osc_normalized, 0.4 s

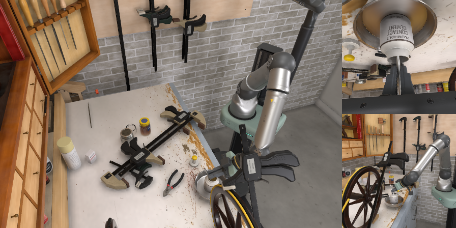R 575 142 114, 49 -57 -66, 76 65 1, 6. Base. Camera 1116 402 1012, -54 -49 -69, -67 74 0

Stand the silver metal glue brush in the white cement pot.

[0.001, -0.002, -0.003, 0.000, 0.000, 0.000, 0.46, 0.000, 0.000, 0.000]
